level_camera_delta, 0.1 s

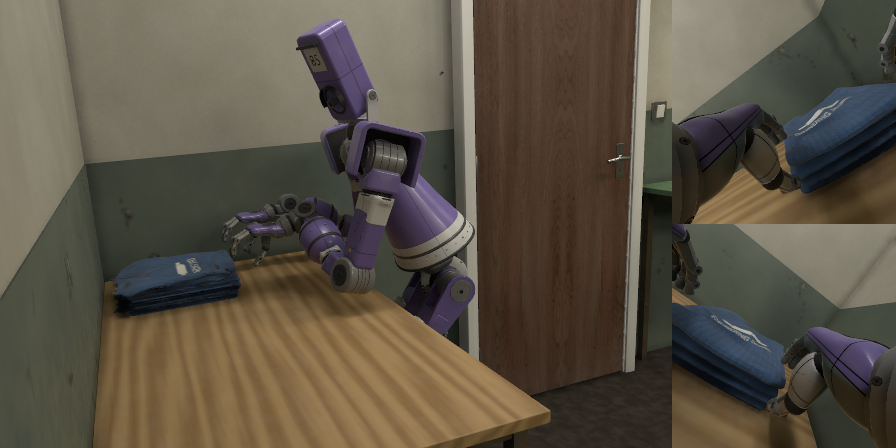R -363 453 1891, -51 83 -20, -78 -55 -29, 59, tips 15 10 124, 21 84 125, 4 84 125, -13 84 122. L -301 448 1685, -53 83 -15, 80 56 24, 60, tips 15 -9 124, 21 -84 125, 4 -85 125, -13 -85 122. Base. Camera 1361, -1 21 98, 100 7 0

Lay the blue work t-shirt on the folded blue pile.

R502492500501500498507t500496500i500504500m500504500r500504500 L502493501500500497505t500503500i500497500m500497500r500497500 B500500500
